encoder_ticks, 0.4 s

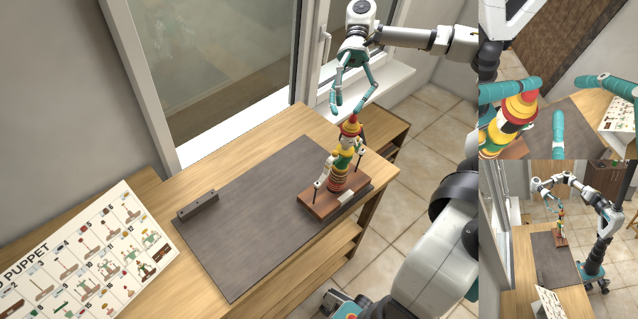R joints 115 70 -112 96 -16 95 171, 389 -188 386, -46 80 -37, 85 52 7, 46, tips 0 -29 199, 25 15 199, -26 15 200. Torso joints 314. Base. Camera 79 413 950, 51 -40 -76, -68 -73 -7
3355,2848,777,3137,1868,3125,3997,46,0,-29,199,25,15,199,-26,15,200,314,0,0,2048

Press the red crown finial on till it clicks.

3343,2849,773,3138,1860,3118,3984,46,0,-30,200,25,15,199,-26,15,199,314,0,0,2048
